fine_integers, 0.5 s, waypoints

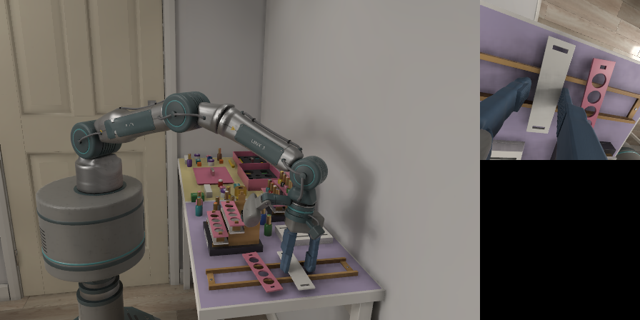R 325 -663 803, -14 5 -99, -92 37 15, 50. Base. Camera -228 -1253 1305, 54 80 -28, 83 -55 3
32474,-66317,80292,16983,-25281,-1827,5010,0,0,0

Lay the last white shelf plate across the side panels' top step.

32503,-66348,79896,16990,-25277,-1829,1009,2,27,0
